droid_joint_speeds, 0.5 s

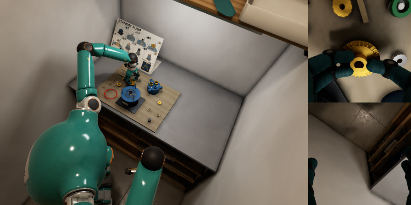R joints -5 140 77 104 -39 104 154, 325 -180 359, 0 0 -100, 0 100 0, 126, tips 0 -75 146, 12 74 147, -12 74 147. L joints 77 123 -80 101 -67 63 22, 341 591 41, 0 -1 -100, 88 47 0, 16, tips 0 18 129, 12 -15 130, -12 -16 130. Torso joints 399. Base. Camera 241 -353 1145, 18 55 -82, 98 -16 11

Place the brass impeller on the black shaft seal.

[0.00, 0.00, 0.00, 0.01, 0.00, 0.00, 0.00, 0.00, 0.000, 0.000, 0.000, 0.000, 0.000, 0.000, 0.000, 0.000, 0.000, 0.07, 0.03, -0.01, 0.04, -0.02, 0.06, -0.04, 1.00, 0.000, -0.007, -0.002, 0.000, 0.004, 0.000, 0.000, 0.006, -0.002, 0.002, 0.000, 0.000, 0.000]
